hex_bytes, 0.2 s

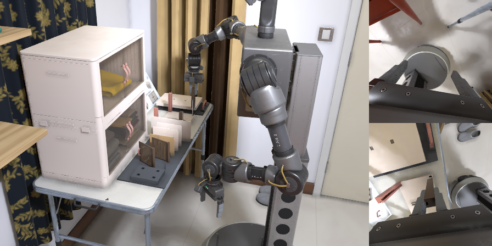R 67 830 2110, 0 100 0, 95 0 -30, 19. L 127 1015 1267, 0 100 1, -52 -1 86, 110. Base. Camera 1006, 1 44 90, 100 -2 0

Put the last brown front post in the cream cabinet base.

8078088BE800800800FF2800800800800800800000800800800
